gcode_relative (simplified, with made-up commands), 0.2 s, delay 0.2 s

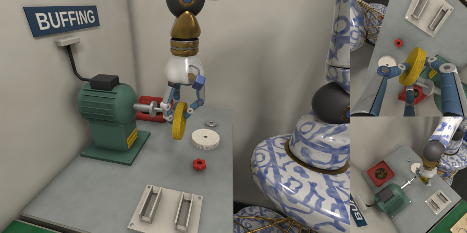R 437 107 185, 0 0 -100, 100 0 0, 37, tips 0 -6 145, 30 21 147, -30 22 147. Base. Camera 351 524 427, 21 -83 -51, -97 -25 0

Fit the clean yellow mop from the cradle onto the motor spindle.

G91 G1 X9.2 Y-13.6 Z0.5 A0.0 B0.5 C0.0 S22.8
